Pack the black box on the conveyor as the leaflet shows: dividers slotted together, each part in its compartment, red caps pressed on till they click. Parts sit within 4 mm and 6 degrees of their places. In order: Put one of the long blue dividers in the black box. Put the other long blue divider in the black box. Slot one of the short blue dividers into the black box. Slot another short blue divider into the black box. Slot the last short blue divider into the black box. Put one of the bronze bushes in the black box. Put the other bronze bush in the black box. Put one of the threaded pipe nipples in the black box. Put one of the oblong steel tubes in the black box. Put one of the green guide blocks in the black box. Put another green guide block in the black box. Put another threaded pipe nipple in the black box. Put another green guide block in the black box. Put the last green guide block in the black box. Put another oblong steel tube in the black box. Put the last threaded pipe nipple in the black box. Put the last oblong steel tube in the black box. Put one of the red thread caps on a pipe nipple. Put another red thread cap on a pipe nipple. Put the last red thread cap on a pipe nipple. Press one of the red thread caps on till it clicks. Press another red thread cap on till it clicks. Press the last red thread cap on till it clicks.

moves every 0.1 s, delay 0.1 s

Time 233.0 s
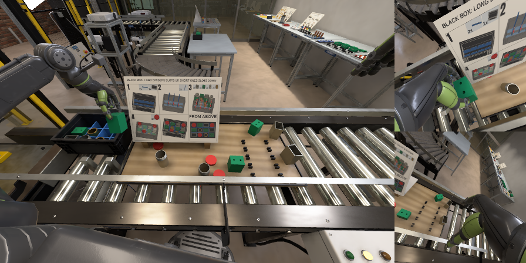C547 R588531310500600500519500598096t515488623i521606624m504606625r487607622l472604602e625524237 L414585356525589461505459409035t515487624i515420625m506455563r490458556l478459551e375548284 E510547

L477501511505482502500
L476501510505482502500
L477501510505482502500
L477501510505481503500
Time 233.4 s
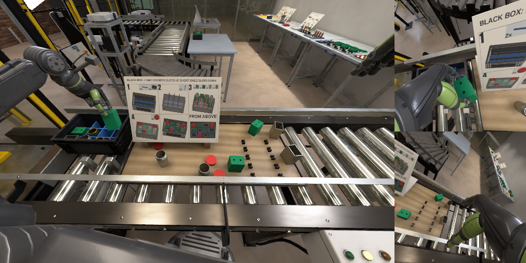C547 R588531310500600500519500598096t515488623i521606624m504606625r487607622l472604602e625524237 L404587362532592476531466412035t515487624i515420625m506455563r490458556l478459551e373549280 E510547

L477501511505481504500
L478501511504481504500
L478502510504482504500e502497503
L478501510504482504500e502495504
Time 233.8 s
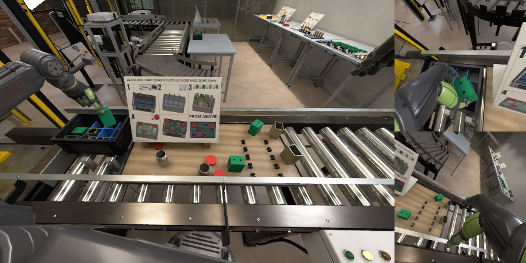C547 R588531310501600500519500598096t515488623i521606624m504606625r487607622l472604602e625524237 L394588368532594491557473422035t515487624i515420625m506455563r490458556l478459551e373550280 E510547

L478500511504482505500e503497506
L479501511504482505500
L479502511503481505500
L478501511503481505500
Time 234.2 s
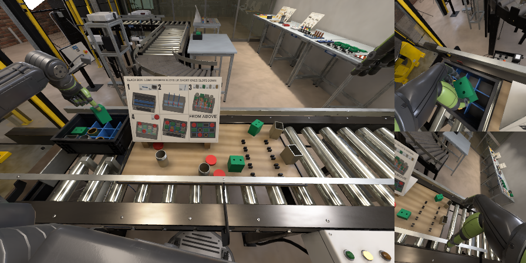C547 R588530310501600500519500598096t515488623i521606624m504606625r487607622l472604602e625524237 L384589374527596504577481439035t515487624i515420625m506455563r490458556l478459551e374548282 E510547

L479501511502482506500
L479501511502482506500
L479501511502481506500
L478500511501481506500
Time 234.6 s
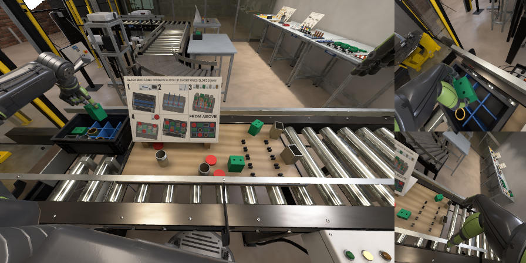C547 R588530310501600500519500598096t515488623i521606624m504606625r487607622l472604602e625524237 L375591380517598513592489462035t515487624i515420625m506455563r490458556l478459551e377548288 E510547

L479500511501482506500
L482500510501484506500
L487500507501488504500
L492499504501492503500
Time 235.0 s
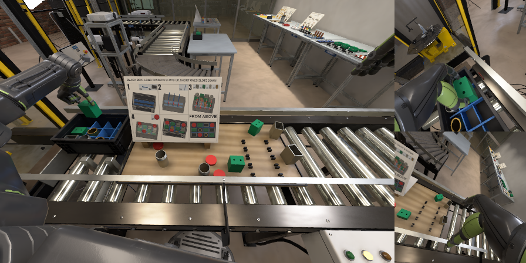C547 R588530310501600500519500598096t515488623i521606624m504606625r487607622l472604602e625524237 L365592385505598517599497488035t515487624i515420625m506455563r490458556l478459551e384548296 E510547

L496498501501496502500
hold
hold
hold
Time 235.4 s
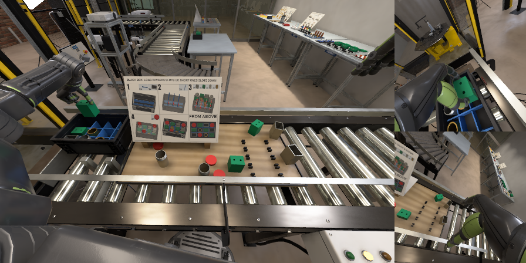C547 R588530310501600500519500598096t515488623i521606624m504606625r487607622l472604602e625524237 L362593387501598518600499495035t515487624i515420625m506455563r490458556l478459551e386548299 E510547

L501501497501500500500
L501505495502500499500
L501515495
L501523496501500499500
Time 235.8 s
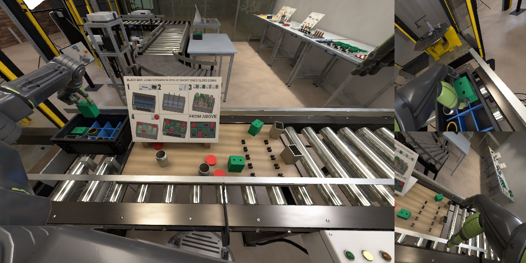C547 R588530310500600500519500598096t515488623i521606624m504606625r487607622l472604602e624524237 L362594386502598520600499495035t515487624i515420625m506455563r490458556l478459551e385549298 E510547

L501528498
L500527500501500500500e503508503
L501520501e502505503
L501510500e502502503
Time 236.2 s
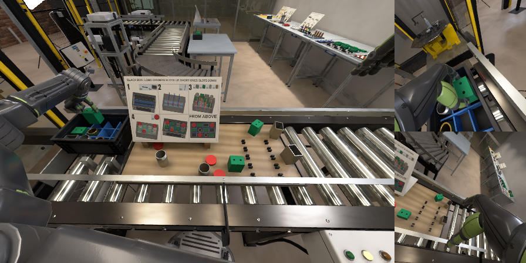C547 R588531310501600500519500598096t515488623i521606624m504606625r487607622l472604602e625524237 L362606386502598521600498496035t515487624i515420625m506455563r490458556l478459551e384553297 E510547

L501503499
L501499498
hold
hold
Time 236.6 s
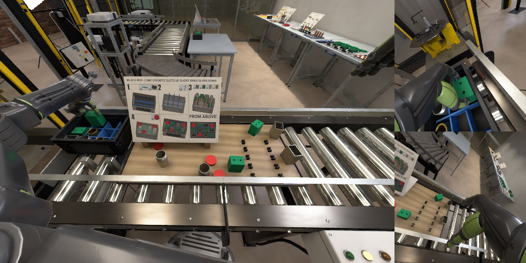C547 R588531310501600500519500598096t515488623i521606624m504606625r487607622l472604602e625524237 L362610386502598521600498495035t515487624i515420625m506455563r490458556l478459551e385553298 E510547

hold
hold
hold
L501497499
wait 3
L500499498
L500501498
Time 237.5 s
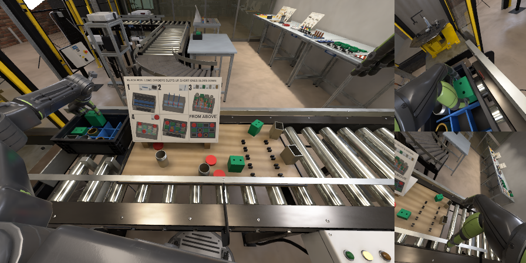C547 R588531310501600500519500598096t515488623i521606624m504606625r487607622l472604602e625524237 L362609386502598521600498496035t515487624i515420625m506455563r490458556l478459551e385553298 E510547

L500507497500499500500
L500513497
L501521498500500500500
L501525498
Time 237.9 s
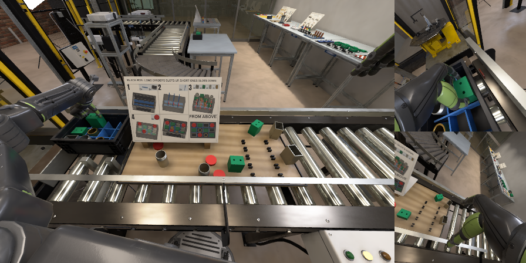C547 R588531310501600500519500598096t515488623i521606624m504606625r487607622l472604602e625524237 L362614385502598521600498496035t515487624i515420625m506455563r490458556l478459551e385555298 E510547

L501523498
L500516498
L501509499
L501503499t501483498i502517498r500499500l500499500
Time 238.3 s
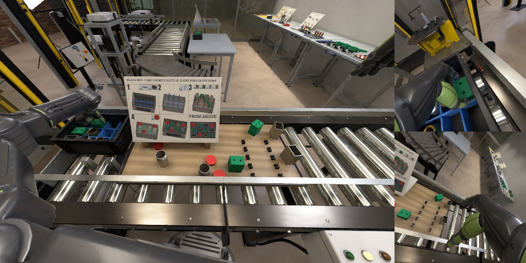C547 R588531310501600500519500598096t515488623i521606624m504606625r487607622l472604602e625524237 L362624385502598521600498496035t515487624i515420625m506455563r490458556l478459551e386559299 E510547

Lt500494500i500506500l500499500
Lt500501500i500499500r500501500l500501500
L501498499t500503500i500497500r500501500l500501500
Lt500505500i500495500
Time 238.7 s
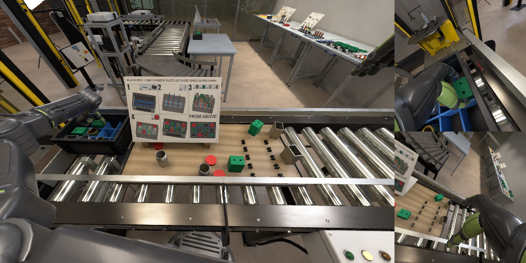C547 R588531310501600500519500598096t515488623i521606624m504606625r487607622l472604602e625524237 L362625385502598521600498496037t514489625i514419626m506455563r490458556l478459551e386559299 E510547

Lt500506500i500493500m500501505r500500503l501501503
Lt500504500i500495500m500502507r500501503
Li501498500m500501509r500501507l501501506
Lt501500500m500500506
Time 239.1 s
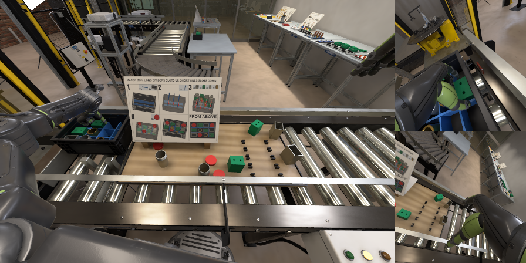C547 R588531310500600500519500598096t515488623i521606624m504606625r487607622l472604602e625524237 L362625385502598521600498496045t514494625i515412626m506457568r490459559l478460553e386559299 E510547

Lm500499504
Lr500500502l500500502
Lr500500502l500500502
Lm500500501r500500502
L501497498r500500502
L501491498l500500501
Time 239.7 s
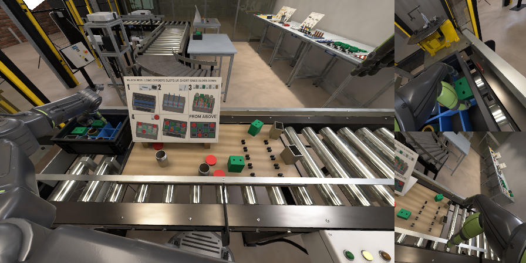C547 R588531310500600500519500598096t515488623i521606624m504606625r487607622l472604602e625524237 L362625385502598521600498496045t515494625i515412626m506456574r490460565l478461559e386559299 E510547

L500482499t500496500i500503500
L501470498500501500500t500495500i500505500
L504463495499502500500t500497500i500503500
L512467490498506500500t500494500i500507500m500500499r500500499l501500499e490486489
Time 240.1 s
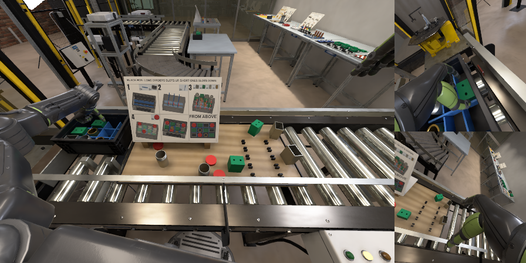C547 R588531310501600500519500598096t515488623i521606624m504606625r487607622l472604602e625524237 L362618385502598521600498496041t515491625i515415626m506456574r490460566l478461560e385557298 E510547

Re500500500 L519476485497511499500t499500500i499500500m500501500r499500500l501500500e488488484
L525486480495515498500t500501500i500499500m500501500
L529493477494517498500m500500501
L531495477494517498500
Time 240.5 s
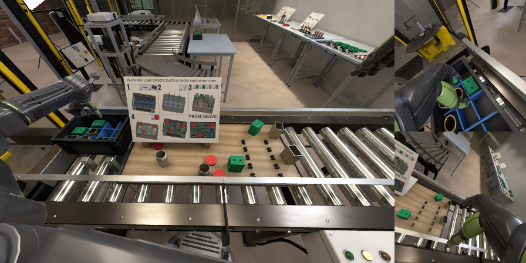C547 R588531310500600500519500598096t515488623i521606624m504606625r487607622l472604602e625524237 L369607379506599516598497481037t515489625i515417626m506457574r490460566l479461559e379552291 E510547

L531495478494517498500r501500500
L531495478494518498500
L531495477494518498500
L531495477495517498500
